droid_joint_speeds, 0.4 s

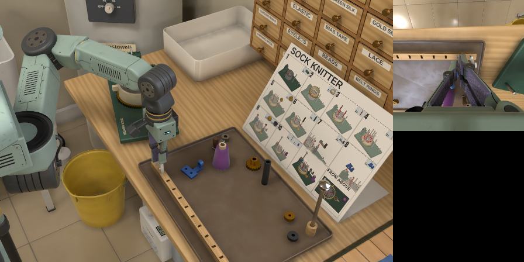R joints -73 100 74 135 71 94 114, 545 21 88, 0 0 -100, -3 100 0, 3. Torso joints 607. Base. Camera 195 -811 1016, 35 64 -68, 88 -47 2

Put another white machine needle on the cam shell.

[0.01, 0.05, -0.11, -0.05, -0.11, 0.06, 0.01, 1.00, 0.000, 0.000, 0.000, 0.000]
